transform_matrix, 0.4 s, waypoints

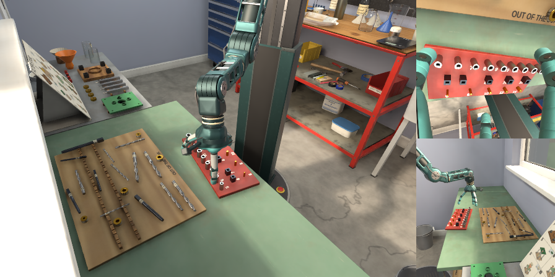R 506 55 105, -26 -23 -94, -70 -62 35, 148, tips 0 -84 152, 73 42 153, -73 42 153. Base. Camera 1065 385 657, -69 -41 -60, -52 85 1
matrix: 0.664 -0.701 -0.260 0.506 -0.748 -0.622 -0.231 0.055 0.000 0.348 -0.938 0.105; gripper: 0.148; thumb: 0.000 -0.084 0.152; index: 0.073 0.042 0.153; middle: -0.073 0.042 0.153
base: 0.000 0.000 0.000

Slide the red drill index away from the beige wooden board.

matrix: 0.662 -0.703 -0.259 0.506 -0.749 -0.622 -0.227 0.056 -0.002 0.344 -0.939 0.069; thumb: 0.000 -0.084 0.153
